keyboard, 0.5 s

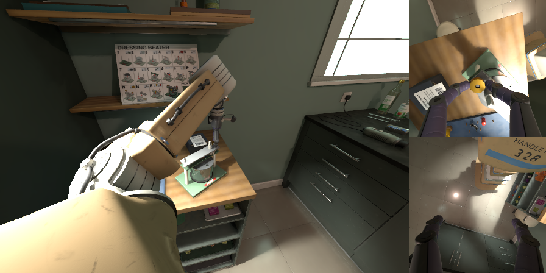R 308 143 -152, 0 100 0, -49 0 87, 126, tips 0 -74 146, 0 74 147. L 50 397 600, 0 100 0, 0 0 -100, 27, tips 0 22 145, 0 -22 146. Base. Head 61 31. Camera 568, 0 52 86, 100 0 0

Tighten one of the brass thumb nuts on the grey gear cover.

L> i1 q34 z5 thumb 0 3 0 index 0 -1 0
